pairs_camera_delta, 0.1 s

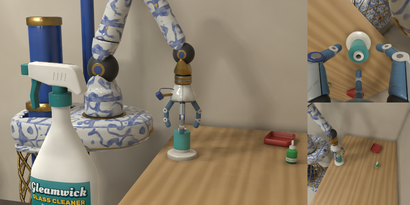R 99 81 1412, -1 98 21, 8 -21 97, 94, tips 0 -54 147, 48 27 147, -48 27 147. Base. Camera 1285, 0 -98 -21

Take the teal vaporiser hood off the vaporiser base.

position x=+1 y=+30 z=+6 rotation rx=-0.1 ry=+0.1 rz=-0.2 grip=-18 thumb thumb_x=+0 thumb_y=+7 thumb_z=+0 index index_x=-10 index_y=-5 index_z=+0 middle middle_x=+10 middle_y=-5 middle_z=+0 | base forward=+0 left=+0 turn_left=+0.0
